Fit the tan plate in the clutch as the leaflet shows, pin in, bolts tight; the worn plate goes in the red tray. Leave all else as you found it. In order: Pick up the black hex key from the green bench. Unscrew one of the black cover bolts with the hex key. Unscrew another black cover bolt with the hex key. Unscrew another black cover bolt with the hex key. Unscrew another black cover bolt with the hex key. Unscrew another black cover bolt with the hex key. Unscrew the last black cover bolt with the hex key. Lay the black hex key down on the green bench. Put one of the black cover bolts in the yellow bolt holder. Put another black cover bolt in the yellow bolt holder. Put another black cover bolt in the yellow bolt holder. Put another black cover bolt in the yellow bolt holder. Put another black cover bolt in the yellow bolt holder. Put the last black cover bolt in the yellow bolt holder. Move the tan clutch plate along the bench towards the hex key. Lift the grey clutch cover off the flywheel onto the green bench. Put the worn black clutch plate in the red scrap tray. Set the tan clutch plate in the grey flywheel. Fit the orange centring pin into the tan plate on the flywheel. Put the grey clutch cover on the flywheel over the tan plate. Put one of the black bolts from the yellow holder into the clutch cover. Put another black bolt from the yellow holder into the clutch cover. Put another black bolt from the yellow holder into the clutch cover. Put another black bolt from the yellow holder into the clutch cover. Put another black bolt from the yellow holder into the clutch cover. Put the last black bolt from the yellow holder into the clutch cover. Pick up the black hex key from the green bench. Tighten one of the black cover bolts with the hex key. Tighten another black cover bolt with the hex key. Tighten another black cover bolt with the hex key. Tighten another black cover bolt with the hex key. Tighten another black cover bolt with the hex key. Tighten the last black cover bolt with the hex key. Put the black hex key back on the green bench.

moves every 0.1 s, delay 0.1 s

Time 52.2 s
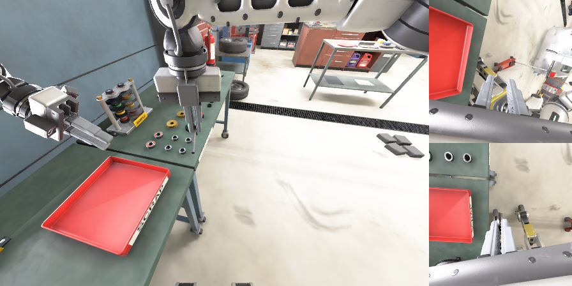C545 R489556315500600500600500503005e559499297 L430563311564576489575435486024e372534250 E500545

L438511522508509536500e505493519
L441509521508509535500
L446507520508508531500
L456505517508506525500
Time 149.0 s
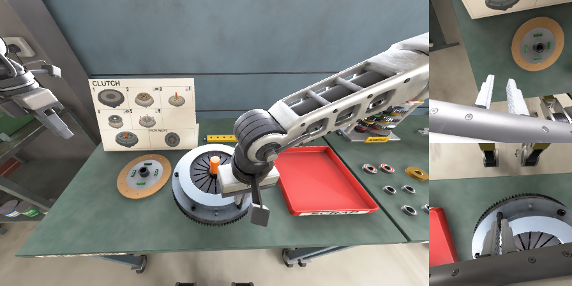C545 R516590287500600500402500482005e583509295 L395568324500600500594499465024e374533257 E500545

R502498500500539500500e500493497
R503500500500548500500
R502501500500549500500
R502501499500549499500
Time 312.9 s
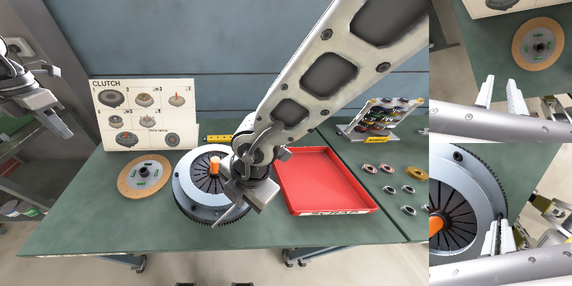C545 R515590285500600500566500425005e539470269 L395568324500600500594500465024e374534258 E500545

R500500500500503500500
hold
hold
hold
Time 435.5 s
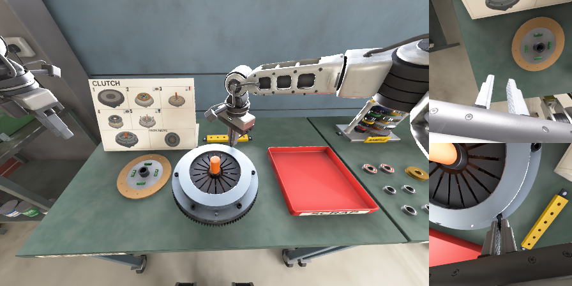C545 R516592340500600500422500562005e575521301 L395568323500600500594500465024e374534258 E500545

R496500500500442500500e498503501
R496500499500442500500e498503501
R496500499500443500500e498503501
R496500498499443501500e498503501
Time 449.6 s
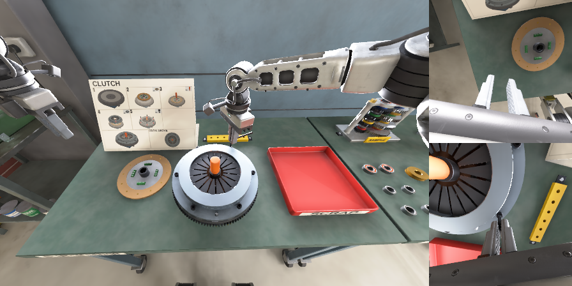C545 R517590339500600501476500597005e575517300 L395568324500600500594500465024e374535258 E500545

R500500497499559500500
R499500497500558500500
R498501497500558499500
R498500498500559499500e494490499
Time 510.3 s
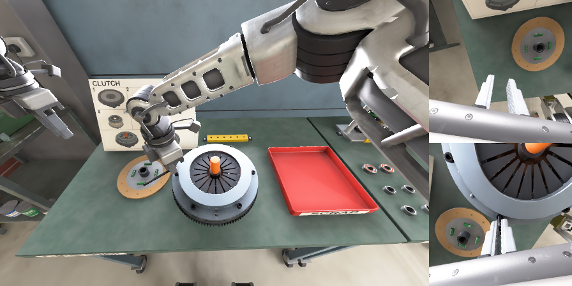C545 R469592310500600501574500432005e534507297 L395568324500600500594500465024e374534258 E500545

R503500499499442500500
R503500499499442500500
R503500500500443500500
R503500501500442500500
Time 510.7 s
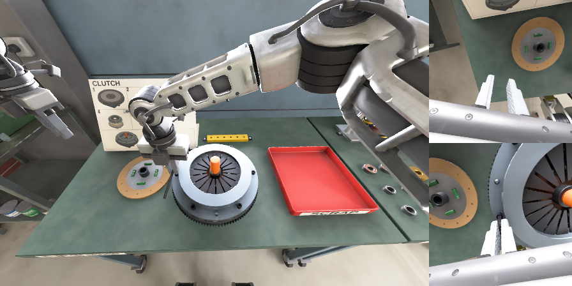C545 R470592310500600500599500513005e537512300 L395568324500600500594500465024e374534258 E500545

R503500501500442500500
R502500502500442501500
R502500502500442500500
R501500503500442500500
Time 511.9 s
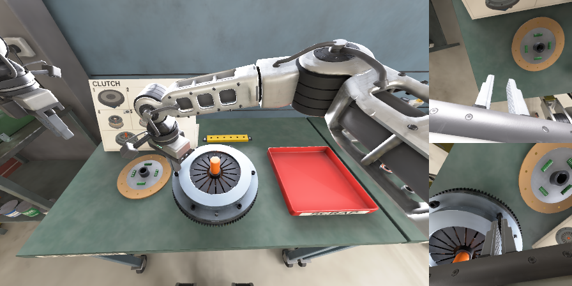C545 R471592313500600500407500537005e541523303 L395568324500600500594500465024e374535258 E500545

R496500500500442500500
R496500499500442500500
R497500499500442500500
R497500498499442500500
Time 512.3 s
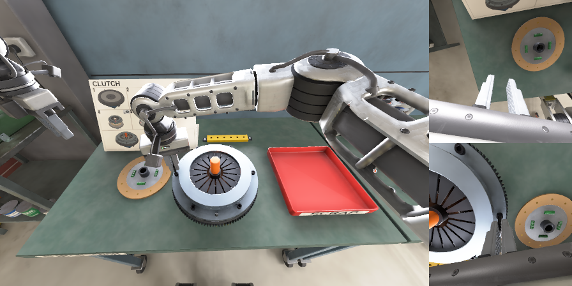C545 R469592313500600500407500462005e540525303 L395568324500600500594500465024e374535258 E500545

R497499498499442500500
R498498498500458501500
R499496499500482501500
R500494500500498500500
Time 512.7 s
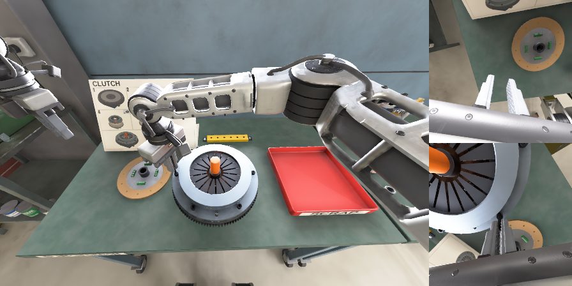C545 R469591312500600500454500411005e539527303 L395568324500600500594500465024e374535258 E500545

R500494500500505500500
R501496501500524500500e501492499
R502499502500546500500
R502500502500556500500
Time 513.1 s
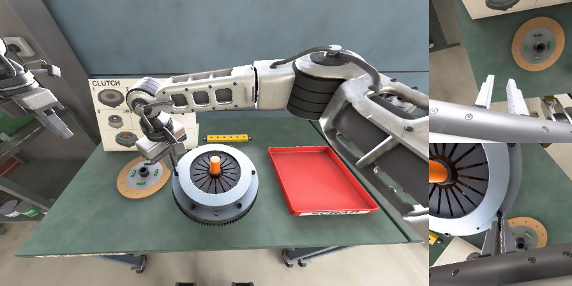C545 R469589312500600500433500426005e539524303 L395567324500600500594500465024e374534258 E500545

R503500502500558500500
R503501501500558500500
R503501500500558500500
R503500500500559500500
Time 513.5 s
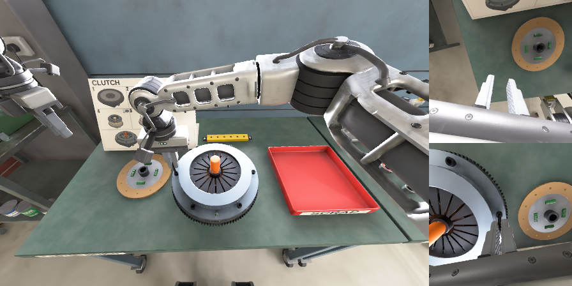C545 R470589313500600500401500515005e540521302 L395567324500600500594500465024e374534258 E500545

R504500499500559500500
R503500498500558500500
R502500498500558500500
R501500497500559500500
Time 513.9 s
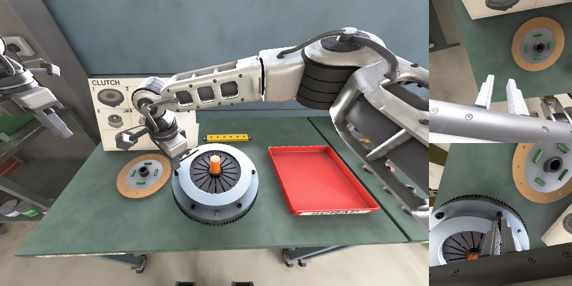C545 R471589312500600500440500580005e541519302 L395567324500600500594500465024e374534258 E500545

R501501497500559500500e498489498
R500501497500558500500
R500500497500558500500
R499500497500559500500
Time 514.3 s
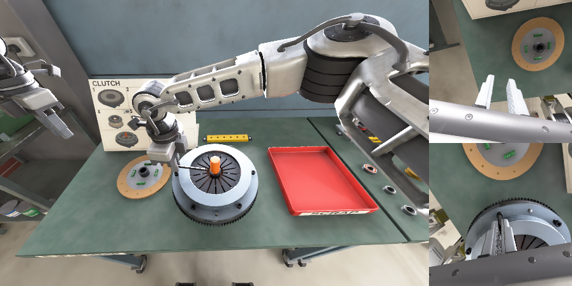C545 R471590311500600500534500594005e540515301 L395568324500600500594500465024e374534258 E500545

R498500497500559500500
R498501497500558500500
R498500498500558500500
R497500499500559500500
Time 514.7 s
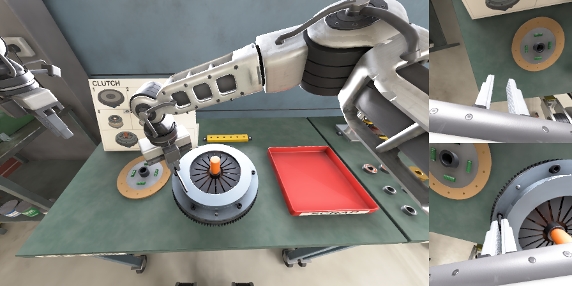C545 R471590310500600500594500533005e538511300 L395568324500600500594500465024e374534258 E500545

R497500501500559500500
R497500501499558500500e490489494
R497500501499558500500
R498500501500559499500
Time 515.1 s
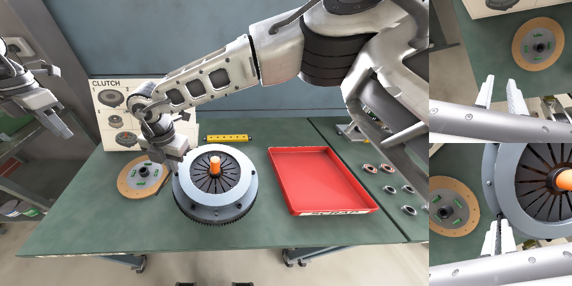C545 R469590310500600500585500448005e534507297 L395568324500600500594500465024e374534258 E500545

R498500502500556499500
R499500502500536500500
R499500500500513500500
R500500500
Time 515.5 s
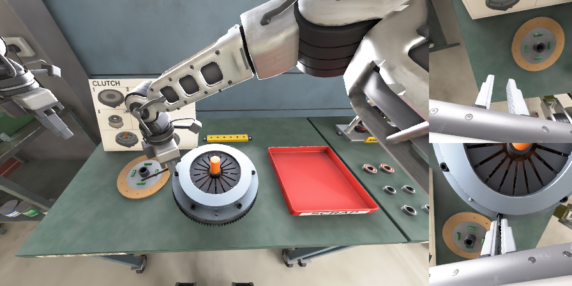C545 R469590310500600500546500411005e532504295 L395568324500600500594500465024e374534258 E500545

hold
hold
R500502500500498500500
R500503500500497501500
R500503500500495501500
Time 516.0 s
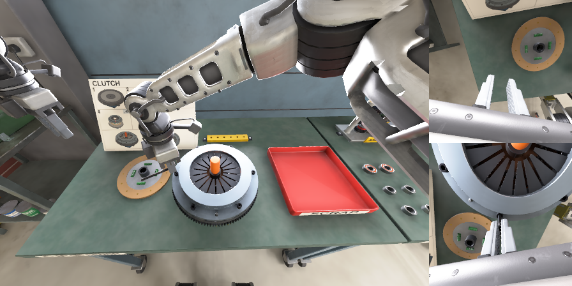C545 R468591310500600500547500412005e532505296 L395568324500600500594500465024e374534258 E500545

R501503500500492500500
R501503499500475500500
R502501498500454500500
R503500498500444500500
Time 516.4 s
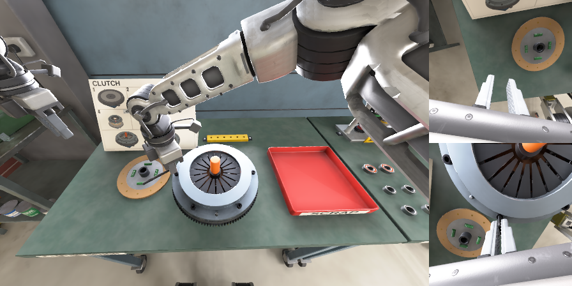C545 R469592310500600500570500429005e534507297 L395568324500600500594500465024e374534258 E500545

R503500499500442500500
R503500500500442500500
R503500500500442500500
R503500501500442500500
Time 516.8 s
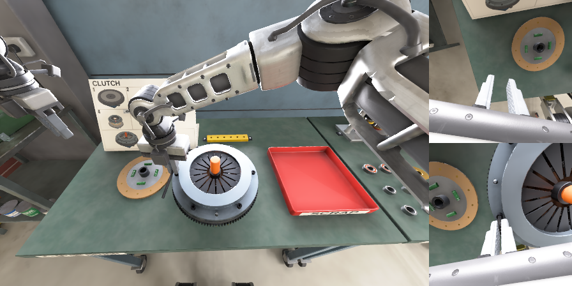C545 R470591310500600500600500509005e537512300 L395568324500600500594500465024e374534258 E500545

R503500502500442500500
R502500502500442501500
R502500503500442501500
R501500503500442500500
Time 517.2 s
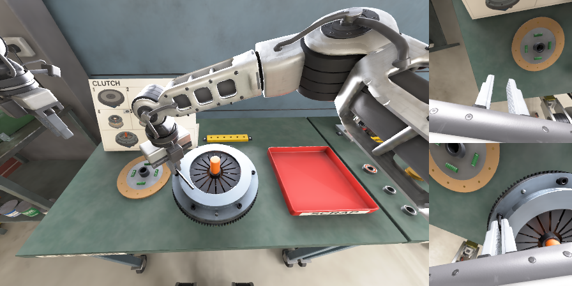C545 R471591310500600500557500582005e540516301 L395568324500600500594500465024e374534258 E500545

R500500503500442500500e501505501
R500500503500442500500
R499500503500442500500
R498500503500442500500
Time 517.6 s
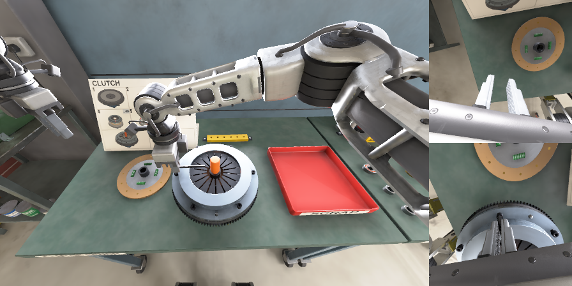C545 R472591312500600500484500599005e540518302 L395568323500600500594500465024e374534258 E500545

R498500503500442501500
R497500502500442501500
R497500501500442500500
R497500501500442500500
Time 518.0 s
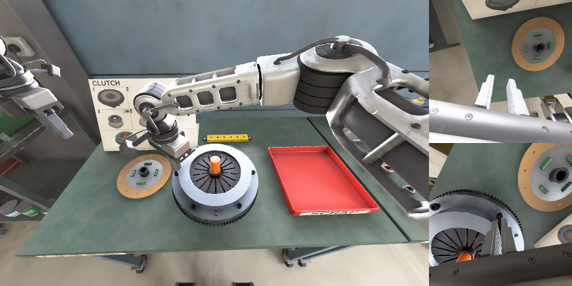C545 R471591313500600500409500541005e540523302 L395568324500600500594500465024e374534258 E500545

R497500500500442501500
R497500500500442501500e498502500
R497500499500442500500
R497500498500442500500
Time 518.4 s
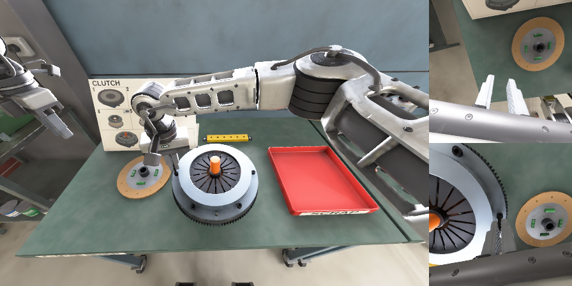C545 R469591313500600500410500456005e539524303 L395568324500600500594500465024e374534258 E500545

R498499498500445500500
R499497499500465500500
R499495500
R500494500500500500500
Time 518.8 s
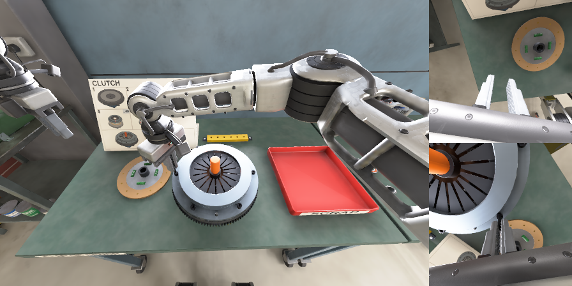C545 R469590312500600500454500411005e539525302 L395568324500600500594500465024e374534258 E500545

R500495500500510500500
R501498501500531500500
R502500502500550500500
R503500502500557500500
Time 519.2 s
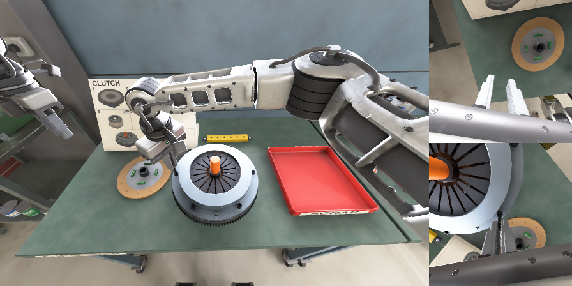C545 R469589312500600500428500431005e539524302 L395568324500600500594500465024e374534258 E500545

R503500501500558500500
R503500501500558500500
R503500500500558500500e502490499
R503500499500559500500
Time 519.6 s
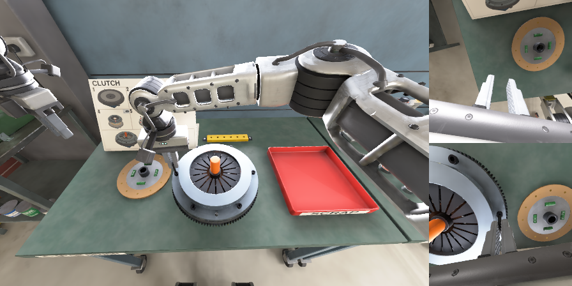C545 R470589313500600500401500511005e540521302 L395568324500600500594500465024e374534258 E500545

R503500499500559500500
R503501498500558500500
R502501498500558499500
R501500497500559500500
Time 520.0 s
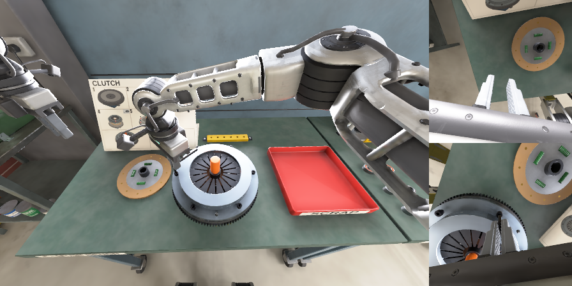C545 R471589312500600500445500584005e541518302 L395568324500600500594500465024e374534258 E500545

R501500497500559500500
R501500497500558500500
R499500496500558500500
R498500497500559499500
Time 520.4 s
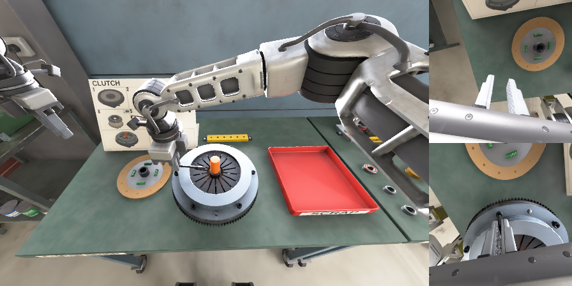C545 R472589311500600500520500598005e541516301 L395568324500600500594500465024e374534258 E500545

R498500498500559499500e493487495
R498501498500558500500
R497501498500558500500
R497500499500559500500
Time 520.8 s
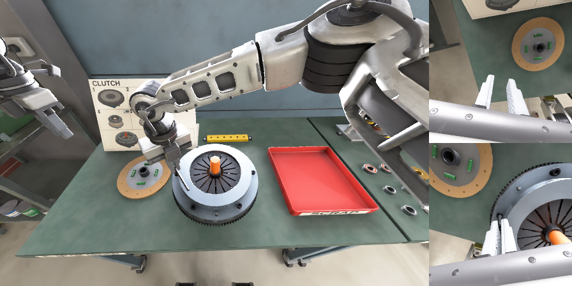C545 R471590310500600500593500537005e537510299 L395568324500600500594500465024e374534258 E500545

R497500500500559500500
R497500501500558500500
R498500502500558499500
R497500502500558500500
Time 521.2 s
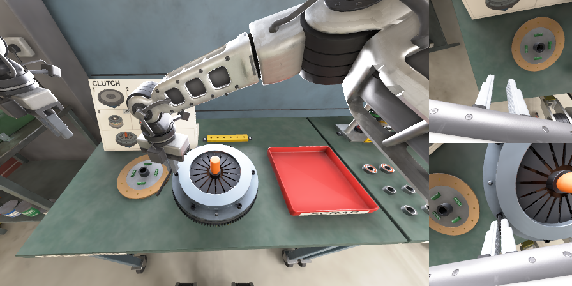C545 R469590310500600500592500461005e535507297 L395568324500600500594500465024e374534258 E500545

R498500502500551500500
R499500501500529500500
R500500500500509500500
hold
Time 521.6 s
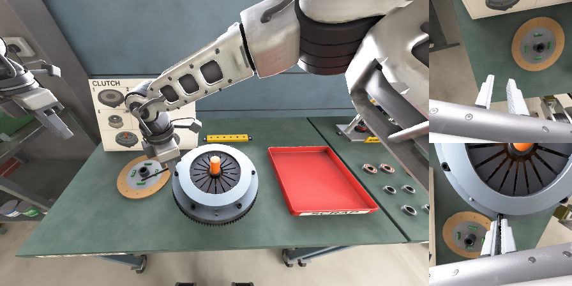C545 R469590311500600500546500411005e532504295 L395568324500600500594500465024e374534258 E500545

R500500500500500500500
hold
R500502500500498500500
R500503500500496500500
R500503500500495500500
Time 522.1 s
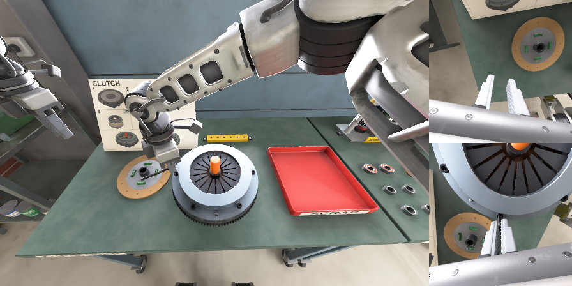C545 R469590311500600500547500412005e532504295 L395568324500600500594500465024e374534258 E500545

R500503500500488500500
R501502499500469500500
R502500498500452500500
R503500499500445500500
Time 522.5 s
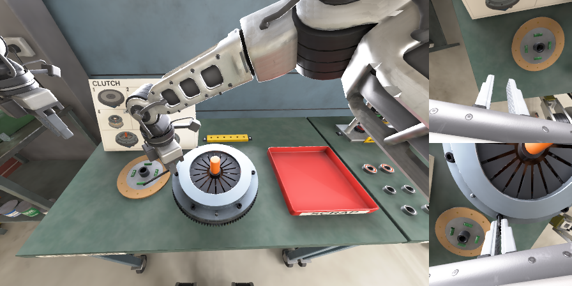C545 R469591310500600500574500433005e533507297 L395568324500600500594500465024e374534258 E500545

R503500499500444500500
R503500500500444500500
R503500500500444500500
R503500501500444500500
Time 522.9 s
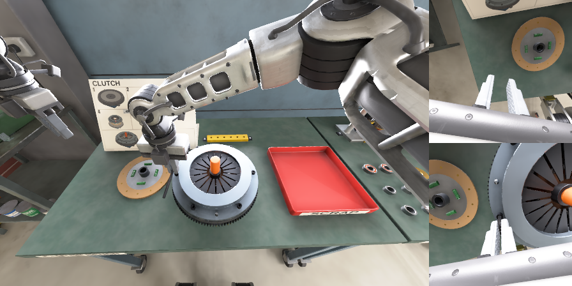C545 R470591310500600500600500500005e536510299 L395568324500600500594500465024e374534258 E500545

R503500502500444500500
R502500502500444500500
R501499502500451500500e503505502
R501497501500473500500
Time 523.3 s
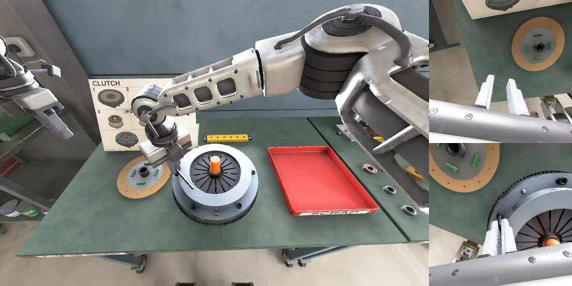C545 R471591310500600500559500581005e539515301 L395568324500600500594500465024e374534258 E500545

R500495500500493500500
R500494500500501500500
R499496499500515500500
R499499499500538500500
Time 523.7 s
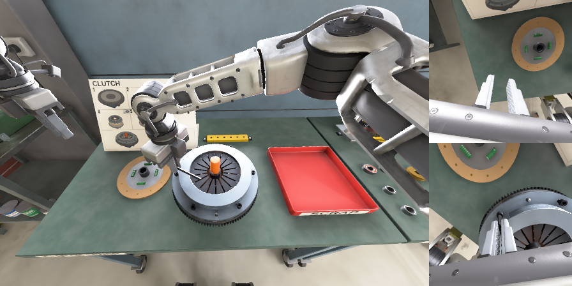C545 R471590311500600500547500588005e540514301 L395568324500600500594500465024e374534258 E500545

R498500498500552500500
R497500498500556500500
R497501498500557500500
R497501500500558500500e491488494
